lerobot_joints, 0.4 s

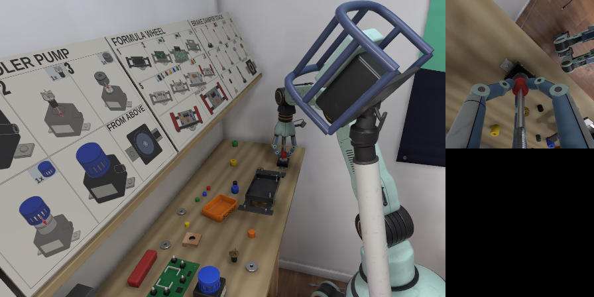R joints 30 12 83 8 73 -153, 465 -227 59, 1 0 -100, -53 85 0, 23, tips 0 -18 147, 18 11 146, -17 10 146. Torso joints 26. Base. Camera -172 880 691, 60 -67 -43, -76 -65 -4
{"j1.pos": 29.7, "j2.pos": 11.6, "j3.pos": 82.7, "j4.pos": 7.6, "j5.pos": 73.2, "j6.pos": -152.9, "grip.pos": 16, "thumb_x.pos": 0.0, "thumb_y.pos": -18.3, "thumb_z.pos": 146.7, "index_x.pos": 17.5, "index_y.pos": 10.6, "index_z.pos": 146.4, "middle_x.pos": -17.0, "middle_y.pos": 9.9, "middle_z.pos": 146.1, "t1.pos": 26.5, "forward.pos": 0.0, "left.pos": 0.0, "turn_left.pos": 0.0}

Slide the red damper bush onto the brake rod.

{"j1.pos": 29.7, "j2.pos": 11.6, "j3.pos": 82.8, "j4.pos": 7.6, "j5.pos": 73.2, "j6.pos": -152.9, "grip.pos": 96, "thumb_x.pos": 0.0, "thumb_y.pos": -77.5, "thumb_z.pos": 147.8, "index_x.pos": 63.7, "index_y.pos": 36.9, "index_z.pos": 149.5, "middle_x.pos": -68.9, "middle_y.pos": 39.6, "middle_z.pos": 147.5, "t1.pos": 26.5, "forward.pos": 0.0, "left.pos": 0.0, "turn_left.pos": 0.0}
